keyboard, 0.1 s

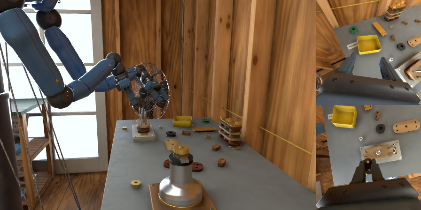R -117 212 1130, 42 91 4, 12 -1 -99, 21. L 32 230 1320, 63 69 -35, -50 2 -87, 70. Base. Camera 1227, 0 20 98, 100 0 0

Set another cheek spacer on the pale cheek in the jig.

R> d1 r1 w1 x10
